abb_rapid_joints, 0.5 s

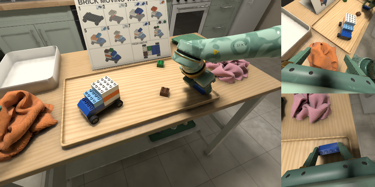R joints 126 56 -119 116 -154 126 94, 511 -394 26, 9 -58 -81, -99 -15 0, 63. L joints 109 65 -76 106 -93 83 -49, 562 232 149, 26 -56 -79, -91 -40 -1, 110. Torso joints 168. Base. Head -21 45. Camera 224 -29 381, 66 -25 -71, -35 -94 0
T_ROB_R: MoveAbsJ [126.2,56.3,-119.2,115.7,-154.1,125.8,94.4], vmax, fine, tool0;
T_ROB_R: g_MoveTo 62.6;
T_ROB_L: MoveAbsJ [109.2,65.2,-76.2,106.2,-92.9,82.5,-49.0], vmax, fine, tool0;
T_ROB_L: g_MoveTo 110.0;
Set_torso [168.4];
Set_base [0.0,0.0,0.0];
Set_head [-20.8,45.1];

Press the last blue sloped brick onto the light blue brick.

T_ROB_R: MoveAbsJ [131.6,57.8,-119.1,120.6,-153.7,125.6,87.5], vmax, fine, tool0;
T_ROB_R: g_MoveTo 48.5;
Set_base [0.1,0.0,0.0];
Set_head [-20.8,45.3];
